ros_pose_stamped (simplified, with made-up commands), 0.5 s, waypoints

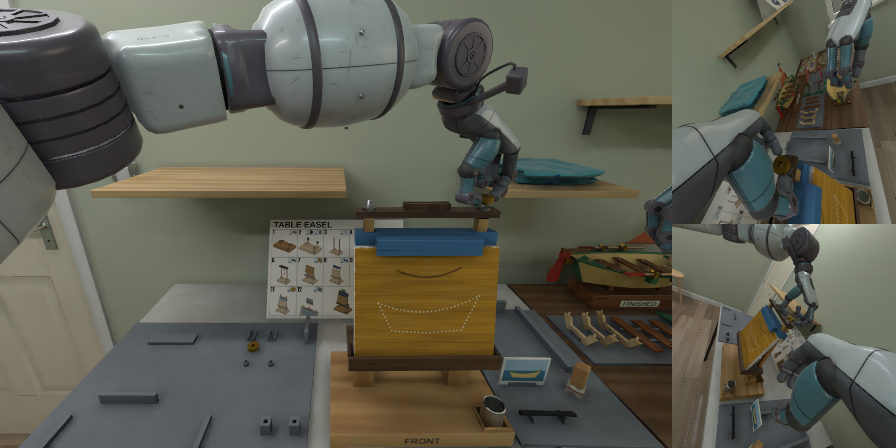R 646 -511 1206, 11 17 -98, 55 81 21, 34, tips 21 31 153, 33 85 154, 9 86 154. L 763 -256 1237, 0 1 -100, -58 82 1, 22, tips 24 -28 133, 25 -88 135, 9 -54 92. Base. Head 0 20. Camera 242 0 1389, 94 0 -34, 0 -100 0
right_pose: {position: {x: 0.6457, y: -0.5110, z: 1.2063}, orientation: {x: 0.293, y: 0.950, z: 0.100, w: 0.029}}
right_gripper: {position: 0.0341}
right_thumb: {thumb_x: 0.0215, thumb_y: 0.0307, thumb_z: 0.1530}
right_index: {index_x: 0.0333, index_y: 0.0847, index_z: 0.1543}
right_middle: {middle_x: 0.0094, middle_y: 0.0855, middle_z: 0.1541}
left_pose: {position: {x: 0.7633, y: -0.2555, z: 1.2372}, orientation: {x: -0.302, y: 0.953, z: 0.006, w: 0.002}}
left_gripper: {position: 0.0223}
left_thumb: {thumb_x: 0.0244, thumb_y: -0.0283, thumb_z: 0.1333}
left_index: {index_x: 0.0250, index_y: -0.0877, index_z: 0.1350}
left_middle: {middle_x: 0.0089, middle_y: -0.0543, middle_z: 0.0922}
base: {forward: 0.0000, left: 0.0000, turn_left: 0.000}
head: {pan: 0.001, tilt: 0.350}

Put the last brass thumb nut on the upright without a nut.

right_pose: {position: {x: 0.6456, y: -0.5113, z: 1.2065}, orientation: {x: 0.293, y: 0.950, z: 0.100, w: 0.030}}
right_gripper: {position: 0.0340}
right_thumb: {thumb_x: 0.0214, thumb_y: 0.0308, thumb_z: 0.1530}
right_index: {index_x: 0.0333, index_y: 0.0841, index_z: 0.1542}
left_pose: {position: {x: 0.7524, y: -0.1939, z: 1.2827}, orientation: {x: -0.283, y: 0.959, z: 0.014, w: -0.021}}
left_gripper: {position: 0.0236}
left_thumb: {thumb_x: 0.0244, thumb_y: -0.0273, thumb_z: 0.1333}
left_index: {index_x: 0.0250, index_y: -0.0881, index_z: 0.1350}
left_middle: {middle_x: 0.0088, middle_y: -0.0543, middle_z: 0.0931}
head: {pan: -0.002, tilt: 0.351}
